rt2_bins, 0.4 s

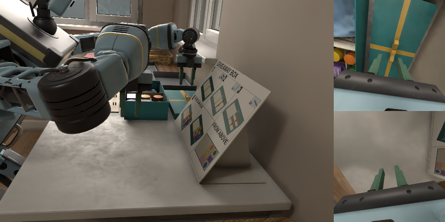R 419 -200 150, -1 1 -100, 100 0 -1, 29. L 686 280 118, 0 0 -100, 100 1 0, 40. Base. Camera 400 -952 444, 15 92 -35, 99 -14 7

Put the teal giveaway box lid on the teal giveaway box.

0 128 128 128 128 128 128 188 139 128 109 128 128 128 162 128 128 128
